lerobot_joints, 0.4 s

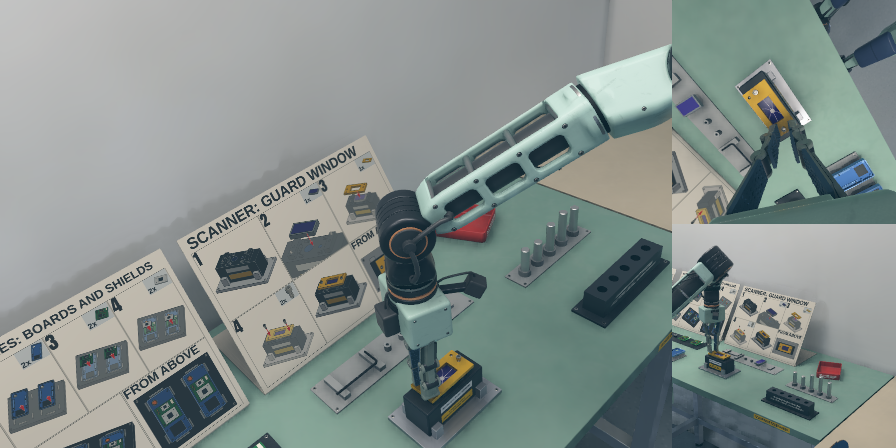R joints 35 47 69 110 128 -62 162, 472 112 99, 0 -1 -100, -96 28 0, 17. Torso joints 367. Camera 27 461 793, 71 -41 -57, -59 -79 -16
{"j1.pos": 35.4, "j2.pos": 47.3, "j3.pos": 68.9, "j4.pos": 109.6, "j5.pos": 128.4, "j6.pos": -62.0, "j7.pos": 162.2, "grip.pos": 13, "t1.pos": 367.5}

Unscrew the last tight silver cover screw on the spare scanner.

{"j1.pos": 35.8, "j2.pos": 47.4, "j3.pos": 68.9, "j4.pos": 109.9, "j5.pos": 128.3, "j6.pos": -61.4, "j7.pos": 162.1, "grip.pos": 1, "t1.pos": 367.5}
